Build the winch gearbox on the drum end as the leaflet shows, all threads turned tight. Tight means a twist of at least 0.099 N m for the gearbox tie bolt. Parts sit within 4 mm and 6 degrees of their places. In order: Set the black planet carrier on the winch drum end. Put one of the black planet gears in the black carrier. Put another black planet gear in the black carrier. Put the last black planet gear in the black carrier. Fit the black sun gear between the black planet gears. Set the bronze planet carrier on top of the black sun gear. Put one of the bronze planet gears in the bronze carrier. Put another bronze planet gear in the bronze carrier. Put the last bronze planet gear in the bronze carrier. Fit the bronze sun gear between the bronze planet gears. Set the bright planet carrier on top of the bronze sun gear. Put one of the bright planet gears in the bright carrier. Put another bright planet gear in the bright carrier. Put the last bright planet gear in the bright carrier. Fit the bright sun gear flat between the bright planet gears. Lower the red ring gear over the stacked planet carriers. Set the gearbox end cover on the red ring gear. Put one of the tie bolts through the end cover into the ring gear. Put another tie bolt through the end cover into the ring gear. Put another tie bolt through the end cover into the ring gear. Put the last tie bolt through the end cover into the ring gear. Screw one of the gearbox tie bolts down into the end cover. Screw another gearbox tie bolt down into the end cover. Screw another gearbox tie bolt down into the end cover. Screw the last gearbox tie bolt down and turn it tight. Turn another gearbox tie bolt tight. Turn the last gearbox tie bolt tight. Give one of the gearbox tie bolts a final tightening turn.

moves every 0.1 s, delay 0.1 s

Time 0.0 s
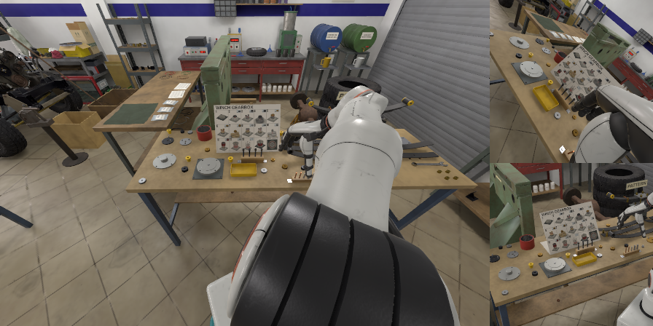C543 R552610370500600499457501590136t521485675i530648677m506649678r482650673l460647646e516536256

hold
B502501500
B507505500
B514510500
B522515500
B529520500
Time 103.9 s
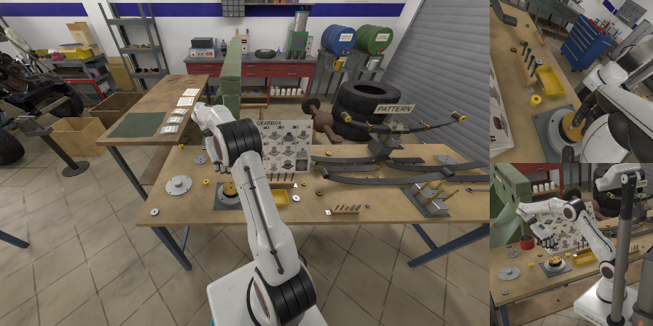C543 R482653397501600500560500420023t524535654i524597657m509562605r486557594l469555584e500561330

R498504510500498501500
R498505510501498501500
R498504510501498500500
R497504509
R498505509500498500500
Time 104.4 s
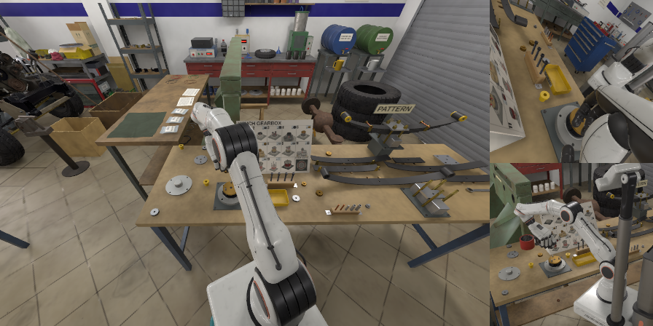C543 R480656403500600500563500422022t524536654i524597657m509562605r486557594l469555584e498566334

R498505510
R498505510501498501500
R498505509
R498505509501498500500
R498505509
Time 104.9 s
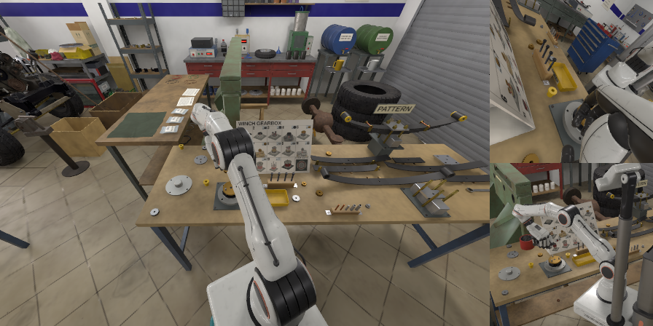C543 R479659408500600500565500424022t524536654i524597657m509562605r486557594l469555584e496572338

R498506508500499500500
R499506509500498500500
R499506509
R498506508501498501500
R498506508
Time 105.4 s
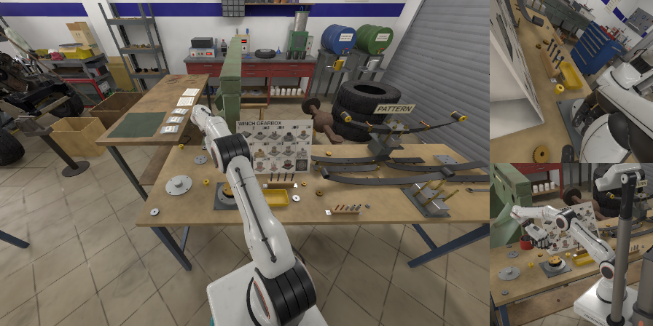C543 R477663413500600499568499426022t524536654i524597657m509562605r486557594l469555584e494579342

R498505507501499500500
R499505507501499500500
R499505506
R499504505500499500500
R499503504500499500500
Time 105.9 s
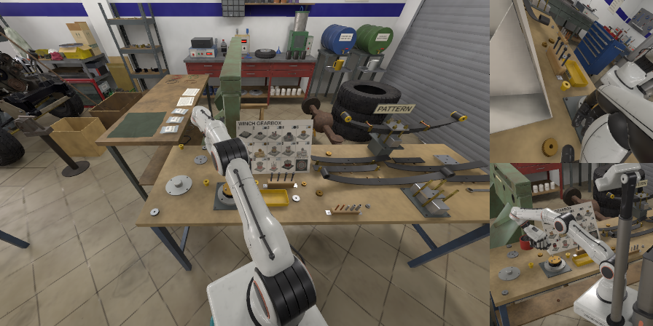C543 R476666417500600500569500428022t524536654i524597657m509562605r486557594l469555584e493585345

R499503504
R500503503501499500500
R500502503
R500501502500499501500
R500502502
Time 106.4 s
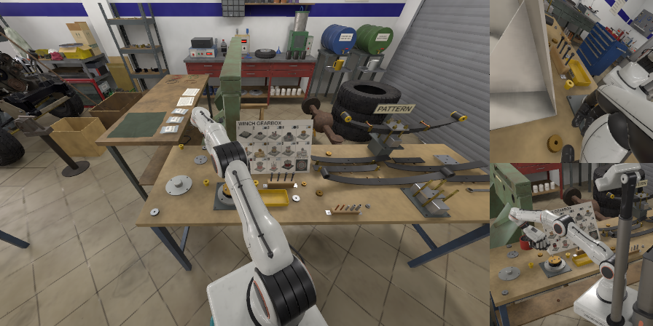C543 R475668419500600500570500429022t524536654i524597657m509562605r486557594l469555584e492589346

hold
R500500500
hold
hold
R503511501
